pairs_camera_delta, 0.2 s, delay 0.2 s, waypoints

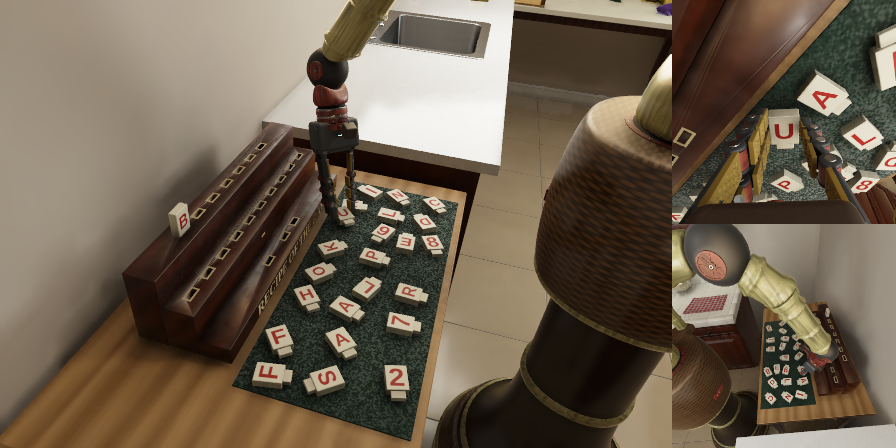R 10 -42 1065, 10 94 33, 90 -22 38, 33. Camera 645, 5 -80 -60

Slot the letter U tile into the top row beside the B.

position x=-8 y=-17 z=-24 rotation rx=+3.7 ry=-6.2 rz=+0.9 grip=-8
